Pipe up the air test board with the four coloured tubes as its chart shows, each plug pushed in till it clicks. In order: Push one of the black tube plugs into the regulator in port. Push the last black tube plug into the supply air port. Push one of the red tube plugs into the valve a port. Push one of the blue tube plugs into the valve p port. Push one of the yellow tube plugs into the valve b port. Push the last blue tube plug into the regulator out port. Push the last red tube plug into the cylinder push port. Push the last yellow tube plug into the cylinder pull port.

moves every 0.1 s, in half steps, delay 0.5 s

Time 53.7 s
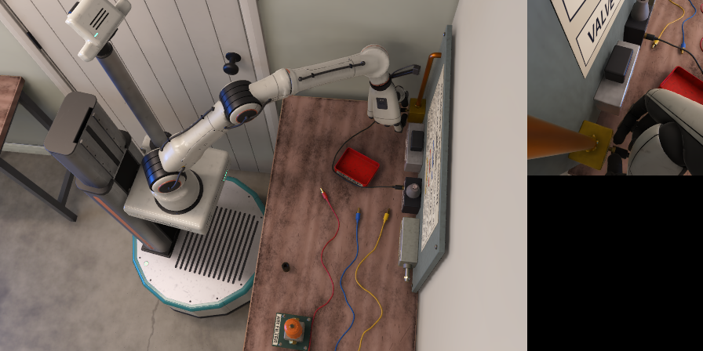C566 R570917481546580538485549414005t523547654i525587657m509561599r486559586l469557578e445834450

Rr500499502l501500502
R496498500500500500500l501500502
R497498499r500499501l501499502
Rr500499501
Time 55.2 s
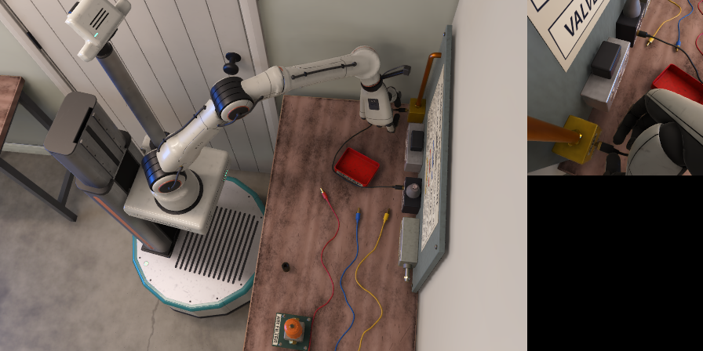C566 R564917482546579539487550414005t524548655i525586657m509562605r486557594l470555584e440828449

R496498497i501494500
Rt500501499i500498499
Rt500504498i500497497m500500498r500500498l500500499
Rt501506498i501497497m500500496r500500496l500501497
Rm500500495r500500496l501500496
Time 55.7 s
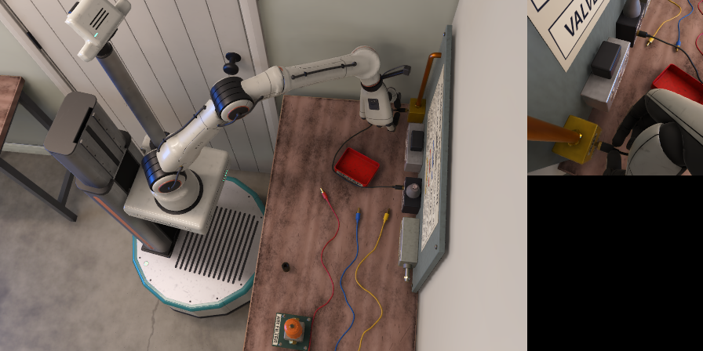C566 R564917482546579539487550414000t524551655i526581657m509562605r486557594l470555584e440828449

Ri501496499m500500495r500500496l501501496
R503498501t501505499m500500496r500501496l501501497
R505498502t501505498i500495498m500500496l500501497
R508496502t501506498m500500497r500501497
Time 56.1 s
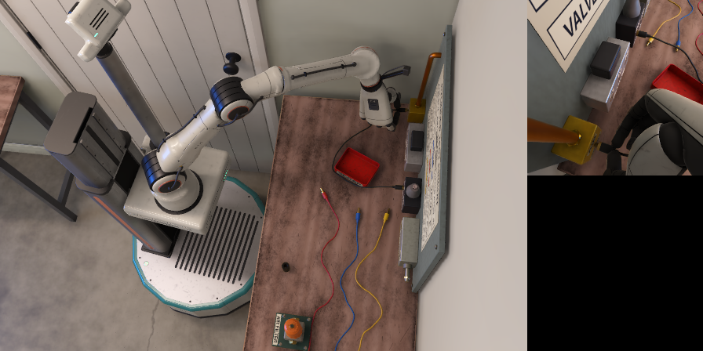C566 R564917482546579539487550414000t524551654i526579656m509562603r486557592l469556583e440828449

R510496501i501494497r499501498
R512498500t502507497m500500499
R513498499i502493497
R513498499t503508497i501492497
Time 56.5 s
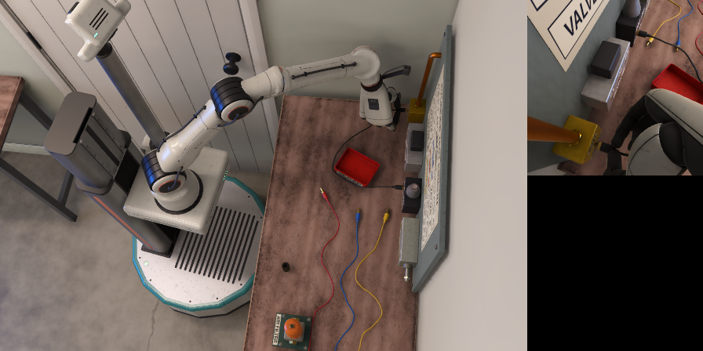C566 R564917482546580539487550414000t524552654i526579656m509562598r486558587l470557578e440829449

Rt504508497i501491496
R511498499t504509497
Rt505509496i502490495
R504498498
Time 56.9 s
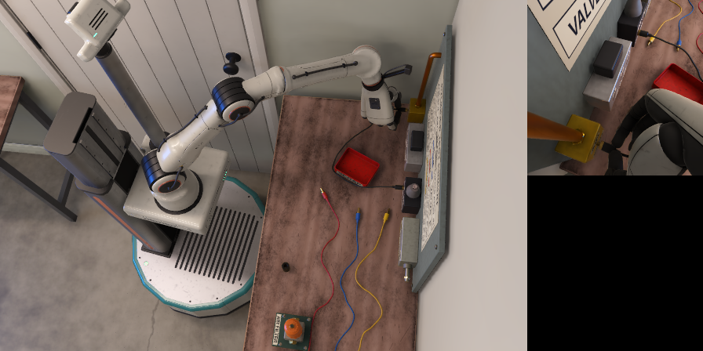C566 R565917483546579539487550414000t522553654i526579656m509562596r486558585l469557577e441830449

R495498496t505511496i502489495m500500499r500501499l501500499
R493498495
R490498494t504512495i502488494r500501498l501501499
Rt504513493m500501499
hold
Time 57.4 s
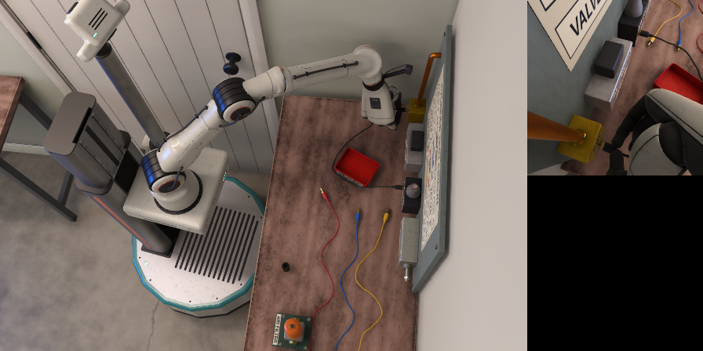C566 R565917483547579539487550414000t521553654i526579656m509562596r486558585l469557577e441830449

Rt503515493i502488493m500500499l500500499
Rt503516492i503487492m500500499r500501499
hold
hold
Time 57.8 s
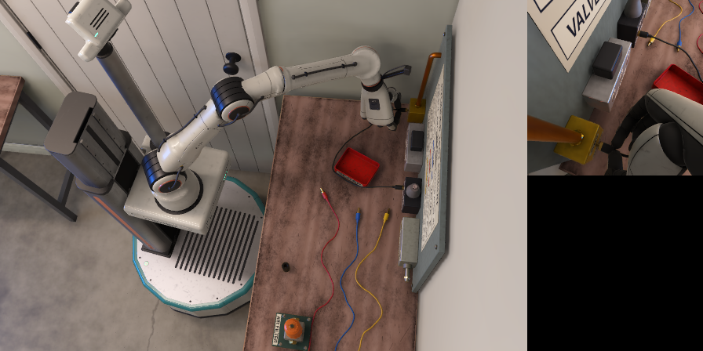C566 R564917482547579539487550414000t523552655i526578657m509562595r486559584l470558576e440828449

Rt503517491i502485491m500500498r500500498l501501499
hold
Rt504518490l500501498
Rt504519490i503484490m500501499r500501499
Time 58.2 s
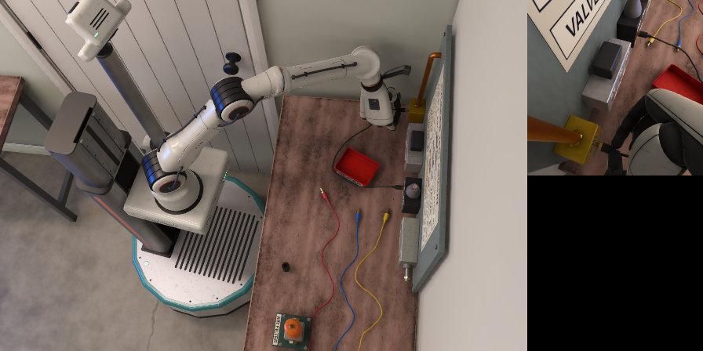C566 R564917482546579539487550414000t523552655i527579657m509563593r486560583l469558575e440828449

hold
Rt504520489i504483489m500501499r499501499
Rt503518490i501484490m500500498r499501498
Rt503514493i501488493m500500497r499501497l500501498
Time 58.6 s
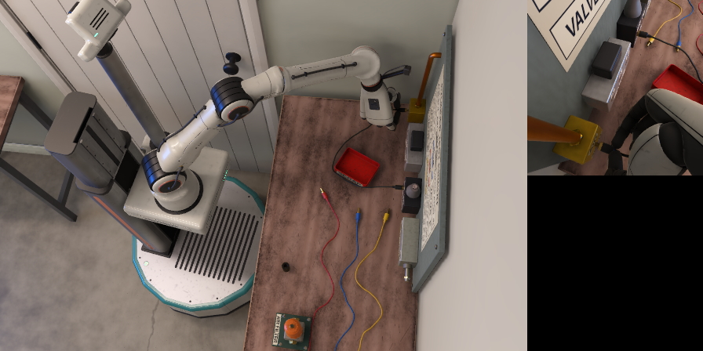C566 R564917482546579539487550414000t522552655i526578657m509563591r486560582l469559574e440828449

Rt503513493m500500498r500501498
Rt504515492i503487493l501500499
Rt504518490i503484491m500500501
R501498497t504520489i503482489
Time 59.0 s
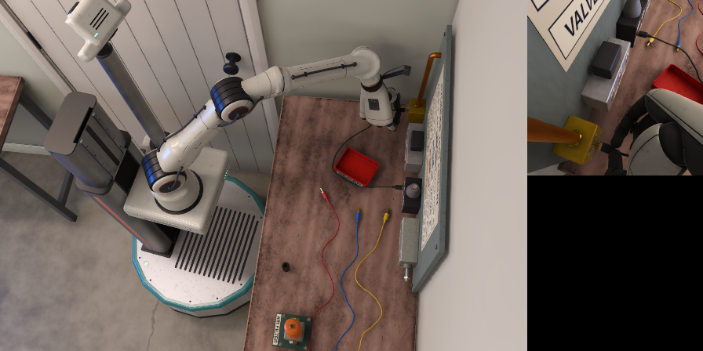C566 R564917482546579539487550414000t522552655i526579657m509564590r485561580l469559573e440828449

R504498498
Rl500500501
R504494498
R504494498
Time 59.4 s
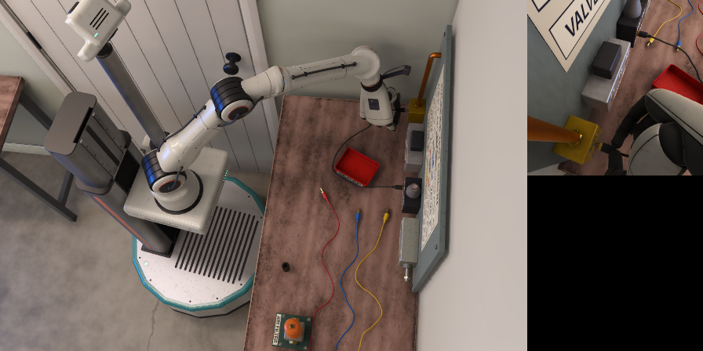C566 R564917482546579539487550414000t522552655i526578657m509564588r486562579l469560571e440828449

hold
hold
hold
hold
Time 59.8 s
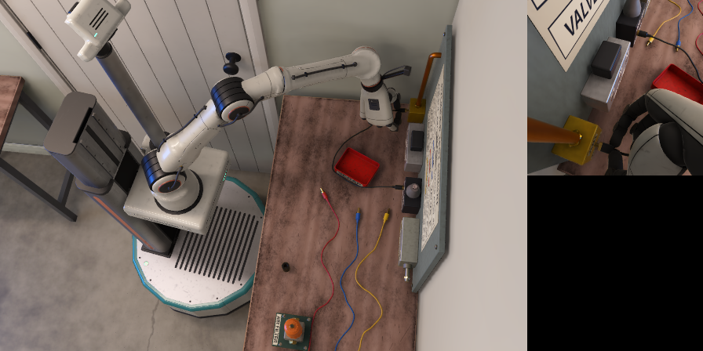C566 R564918482546580539486550414000t522553655i530579657m509564589r486562579l468560572e441829449

Rt504515492i500485491
Rt501505498i499495498
Rt500499500i499500500
Rt500499500i499502500
Rt501498500i501503500
Rt501497500i501503500
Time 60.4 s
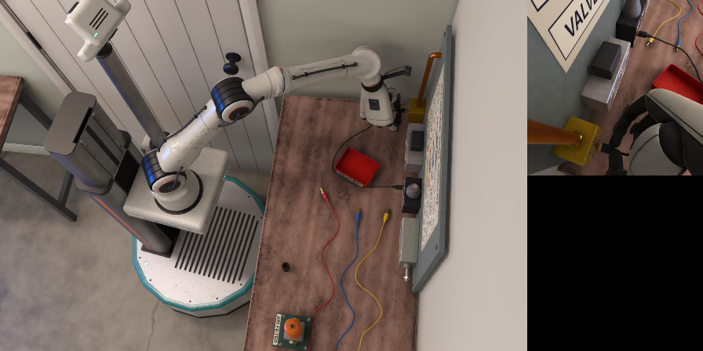C566 R564917482546580539486550414000t521552655i530579657m509564589r486562579l468560572e441829449

Rt501494500i499506500m500499503r500499502l500499502
Rt502495500i497505500m500499508l500500504
Rt502498500m500497510r500497508l501498505
Rt502501500i497501500m500499510r500498505l502497508
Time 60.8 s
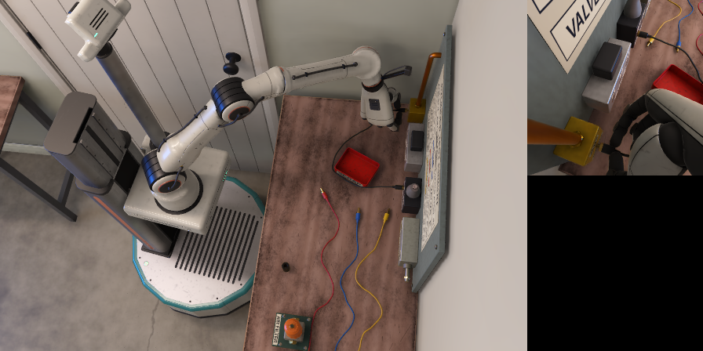C566 R565917482546579539487550414000t521551655i530580657m509564589r486562579l468560572e441829449

Rm500500508r500498509l501498505
R493498499t501501500r500499507l500500504
R488498500i499500500m500500503r500499506l501500502
R487496501l501500502
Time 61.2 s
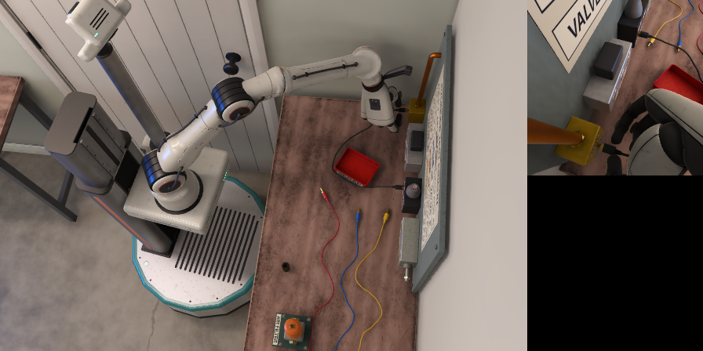C566 R565917482546579539487550414007t523546655i527586657m509562596r486560582l468559576e441829449

R487496501r500500502
Rr500500501l500499502
hold
Rl501499501
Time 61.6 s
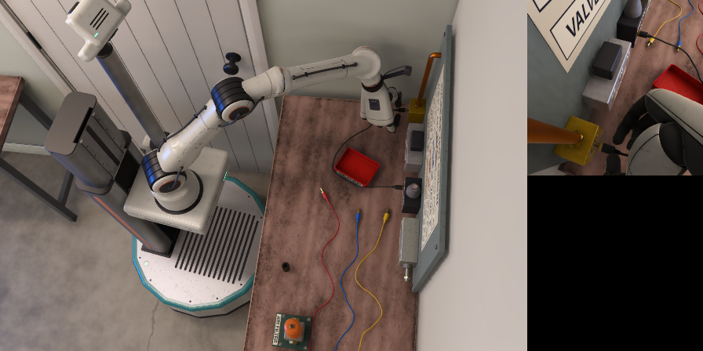C566 R564917482546579539487550414006t524547655i526586657m509562604r486558592l469557582e440828449

hold
Rt500503500i500497500
Rt500505500i500495500
Ri500494500
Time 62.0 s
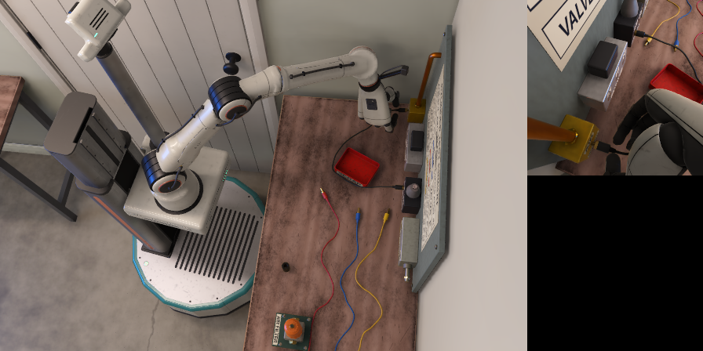C566 R562917482546579539487550414005t524547655i525586657m509561605r486557594l470555584e439827449

Rt500504500i501494500
Rt500503500i501494500
Rt500503500i501494500
Rt500500499i500498499
Rt501508495i501492494m500500498r500500497l500500498
Rt502515491i503485489m500500495r500500496l501500496
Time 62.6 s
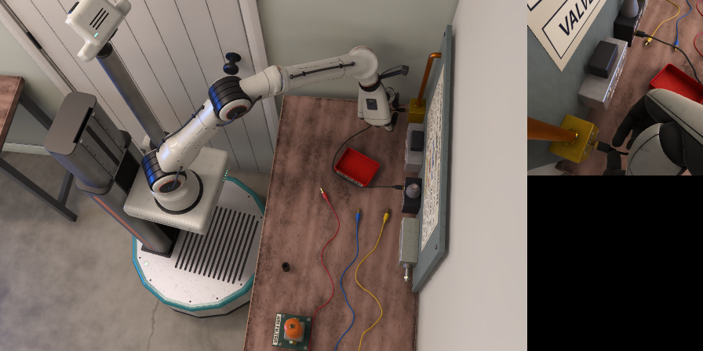C566 R562917482546579539487550414000t524552655i526581657m509561605r486557594l470555584e439827449

Rt503519489i504482488r500500496
Rt503519490m500500495r500500496l501501496
Rt503520490i504480488m500500496r500500496l501501496
Rm500500496r500500496
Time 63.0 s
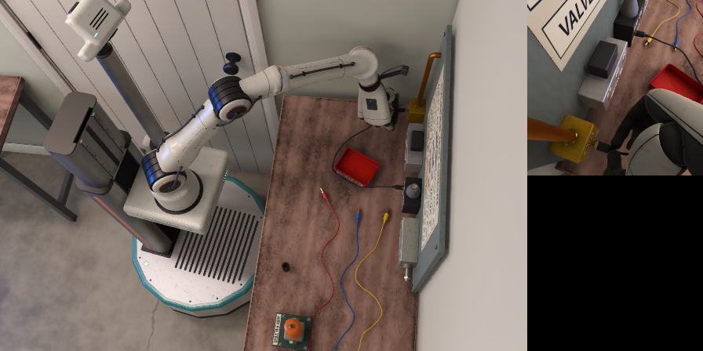C566 R562917482546579539487550414000t524552655i526578657m509561604r486557593l470555584e439827449

R503498501m500500496r500501496l500501497
R508498502m500500496r500501496l500501497
R514498501t503520489i504478486m500500496r500501496l500501497
R515494498m500500496r499501496l500501497
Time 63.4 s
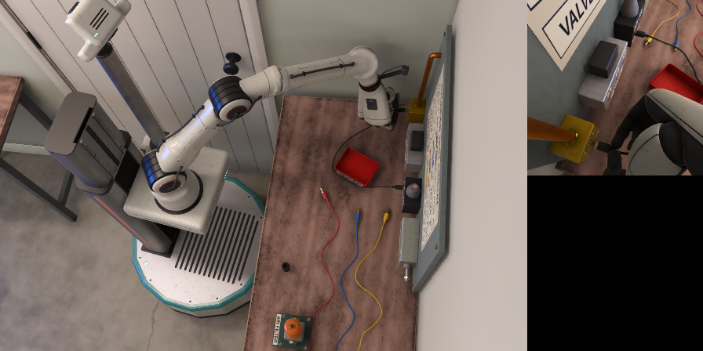C566 R562917482546579539487550414000t524553655i526578657m510562598r486557588l470556579e439827449

R517492498
R519490497t504520489i504481488m500502498r499502498l500501499
R520490496
R520490496
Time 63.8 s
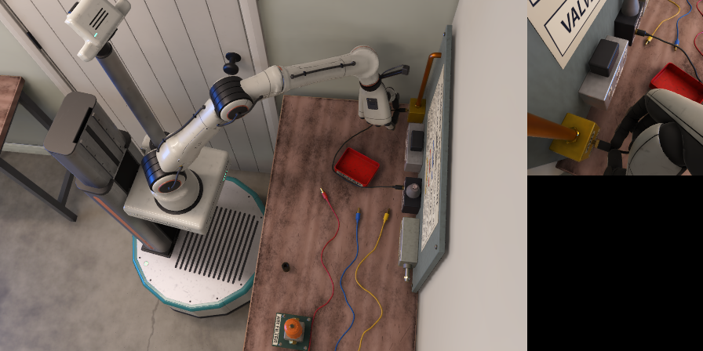C566 R563918483546580539486550414000t523554655i527576657m510562592r486558582l470558574e440829449

R515494498i504481489m500501499r500502499
R514494497
R507494496
R499494494
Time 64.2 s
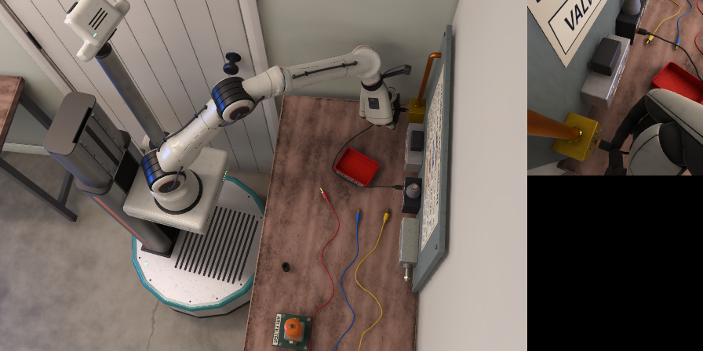C566 R565918483546580539486550414000t523555654i526576656m510563590r486559580l469559573e442830450

R496494493
R493494492
hold
hold
Ri504481488
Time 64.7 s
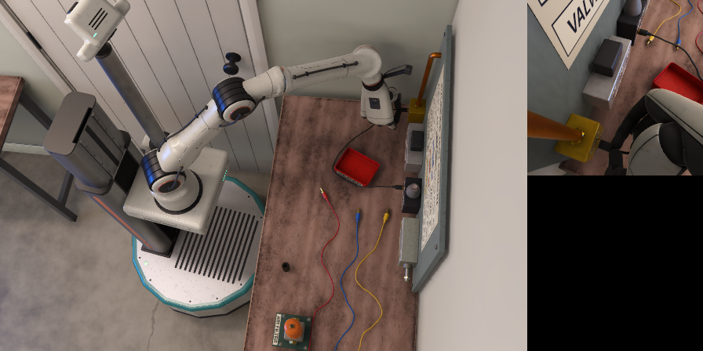C566 R564918483546580539486550414000t523555654i526576657m510564589r486561580l469559573e441829449

Rt503513492i503488492m499500503r500499502l501499502
R495494496t502500498i500503497m499498509r500499505l501499505
Rt501490501i498513499m499499511r500495510l501497510
Rt500488502i497515500r500497511
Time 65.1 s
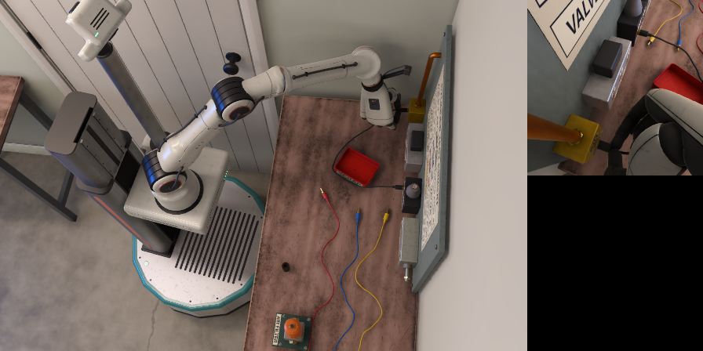C566 R564918482546580539487550414000t523554655i526575657m510564589r486561580l469559573e441829449

Rt499489500i497512501m500500504
Rt500496499i499504501m500500503r500500503l500500503
Rm500500503r500500502
R497494499i500499500m500500503
R487482498t500501500m500500503
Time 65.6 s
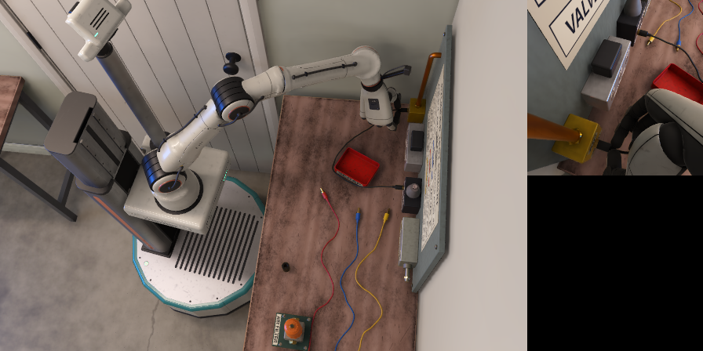C566 R564917482546580539487550414002t525550655i526583655m509563598r486557587l470556580e440828449

R477470496
R465466483497500499500m500500502
R456472465494502501500
R447480445490504503500
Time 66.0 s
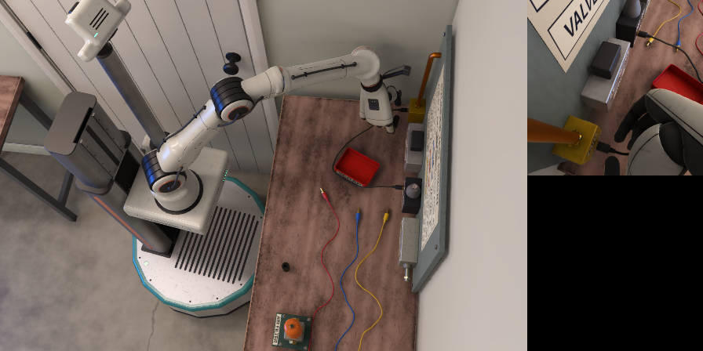C566 R564917482546579539487550414013t525542655i525591657m509563602r486557593l469556584e440828449

R443488433487506505500
R441494425483508507500
R441498425482510508500
R441500425480510509500
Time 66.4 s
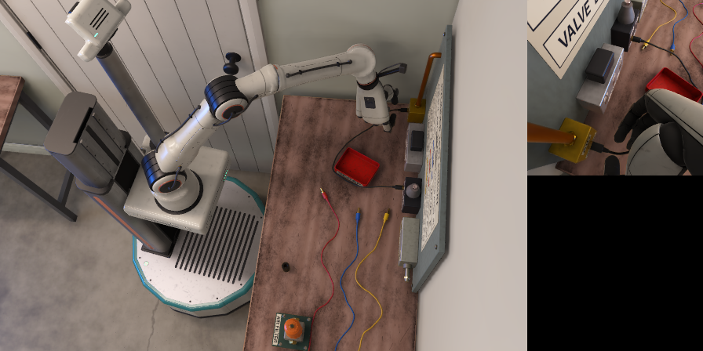C566 R557911478547580537487548413012t525543655i525591657m509562605r486557594l469556584e433821446

R441502423480510509500
R442502425480510509500
R442502425480512509500
R443504422481512511500
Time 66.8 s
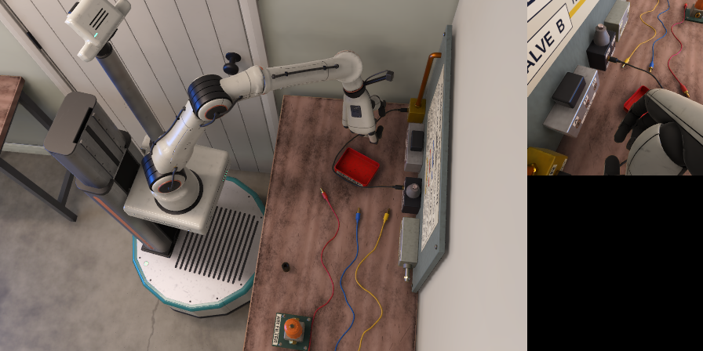C566 R546910464546585528482539410012t525543655i525591657m509562605r486557594l469556584e425813442

R443506422481512511500
R445506425481510511500
R449504432481510511500
R455508440482510510500
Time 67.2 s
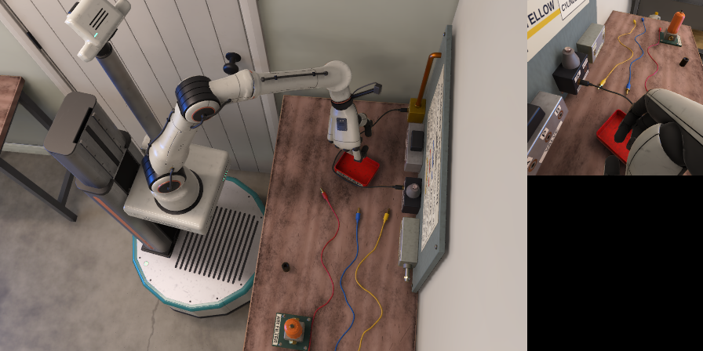C566 R533911447542590513474525407012t525543655i525591657m509562605r486557594l469556585e419809438

R463510450486508508500
R474514466489506506500
R484516479493504504500
R492512490
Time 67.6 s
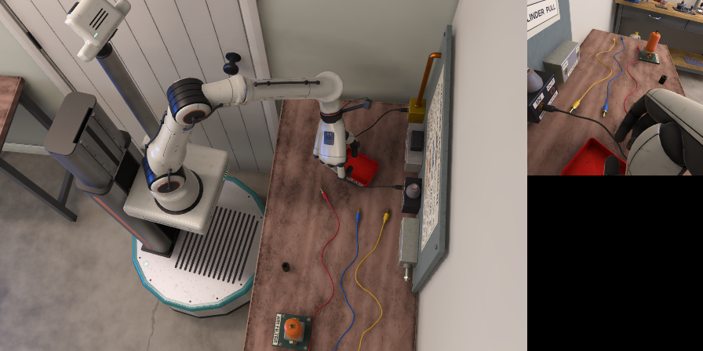C566 R521912430536593498466511407012t525543655i525591657m509562605r486557594l469556585e415806435

hold
hold
R509504500498508496500
R520508498495516491500
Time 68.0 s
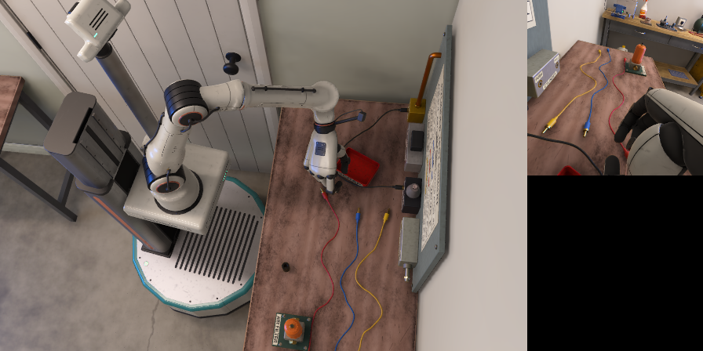C566 R514915420531594487461500408012t525543655i525591657m509562605r486557594l469556585e415806435

R525510500493518492500
R525510500495518491500
R527512499494520489500
R527514499493520488500
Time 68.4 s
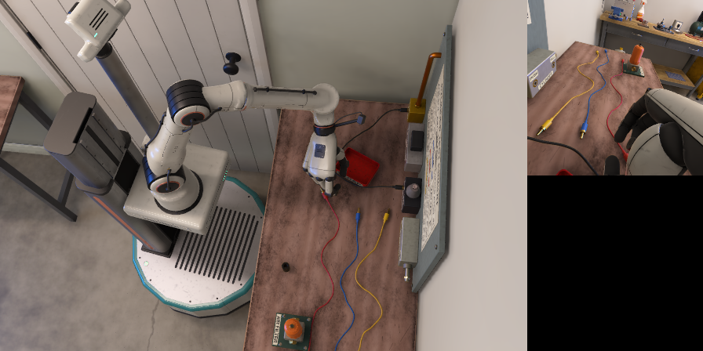C566 R514916420532594486459500409012t525543655i525591657m509562605r486557594l469556585e417807435

R522518499492516490500
R515524498492512490500
R508526498495508491500
R502524499497504495500
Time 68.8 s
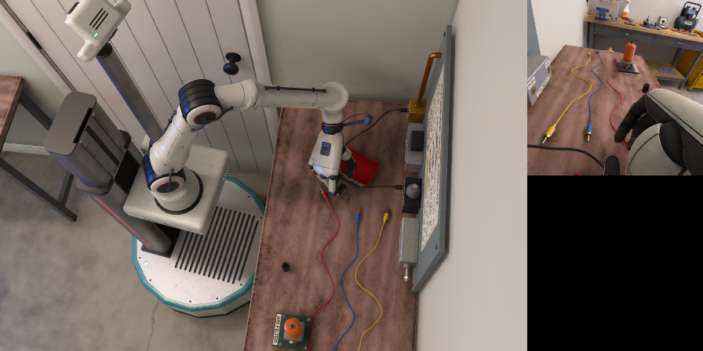C566 R520918419535591478447499415012t525543655i525591657m509562605r486557594l469556585e426813438

R499512498
R497502499
R497498499
hold
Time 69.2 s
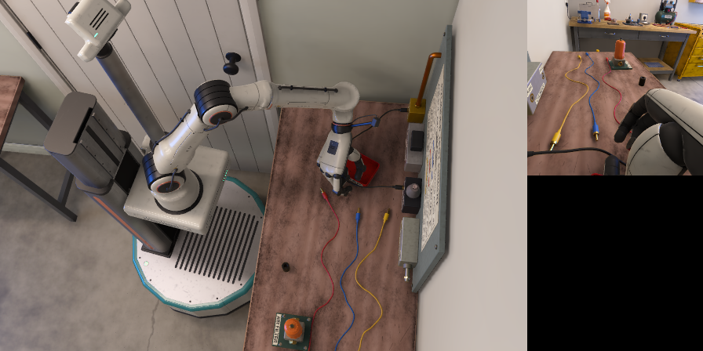C566 R525923419538587468437498422012t525543655i525591657m509562605r486557594l469556585e433819441

hold
hold
Rt500504500i501495500
hold
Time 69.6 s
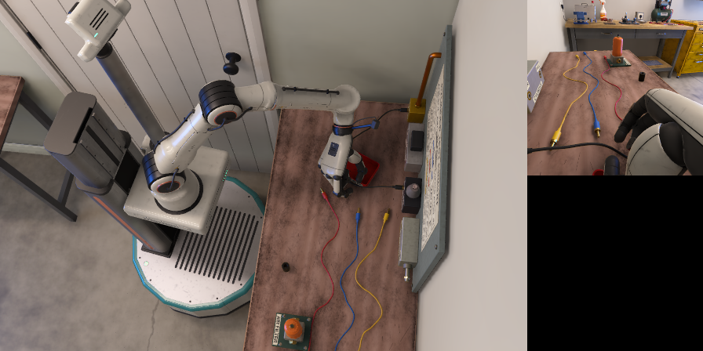C566 R525926419539586467437499423012t525543655i525591657m509562605r486557594l469556585e434820441

Rt500504500i501495500
Rt500503500i500495500
Ri500495500
Rt500503500i500495500
Rt500503500i501495500
Rt500504500i501495500
Rt500504500i501495500
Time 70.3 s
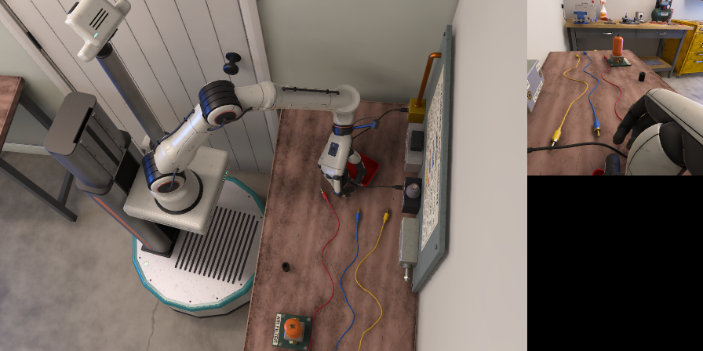C566 R525926419539586467437499423005t525547655i526586657m509562605r486557594l469556585e434820441

Rt500504500i500495500
Rt500504500i500496500
Rt500505500i500494499
Rt500505499i501494498
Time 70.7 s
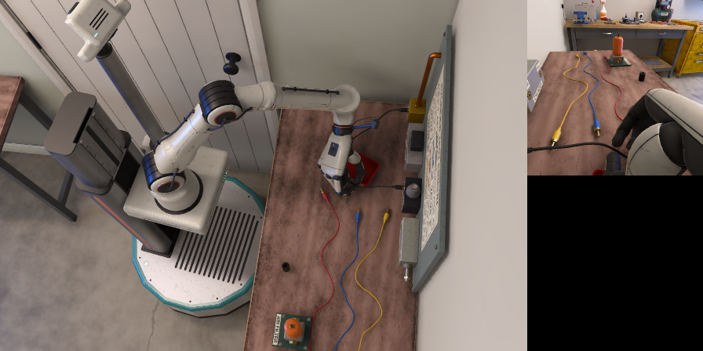C566 R525926419539586467437499423000t525550655i526580657m509562605r486557594l469556585e434820441

Rt500502499i500498499
Rt500504497i501496497m500500499r500501499
Rt500507496i501493496m500500496r500501496l501500497
Rt501509495i502491495m500499495r500500496l501501496
